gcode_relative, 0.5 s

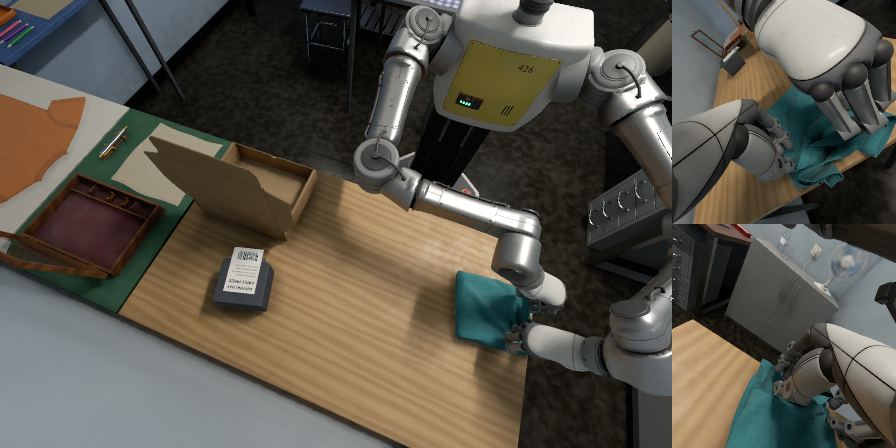R 589 224 54, 0 12 -99, 4 99 12, 11, tips 16 37 135, 25 65 135, 6 64 136, -11 65 131. L 704 220 52, 1 7 -100, 5 100 7, 12, tips 16 -36 134, 24 -65 136, 6 -64 135, -11 -65 131. Base. Camera 902 -184 812, -41 -13 -90, -33 95 1

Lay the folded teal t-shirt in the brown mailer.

T1 G91 G1 X-0.8 Y-11.6 Z30.8 A-3.1 B0.1 C0.0 S17.4
T1 M100 (thumb) -0.3 -2.6 0.0
T1 M100 (index) -0.1 3.7 -0.3
T1 M100 (middle) 0.0 3.8 -0.1
T1 M100 (ring) 0.0 3.6 0.0
T2 G91 G1 X-0.4 Y-11.6 Z30.9 A-2.9 B0.4 C0.0 S17.6
T2 M100 (thumb) -0.3 3.1 0.0
T2 M100 (index) 0.0 -3.2 0.0
T2 M100 (middle) 0.0 -3.9 -0.7
T2 M100 (ring) 0.0 -3.1 0.0
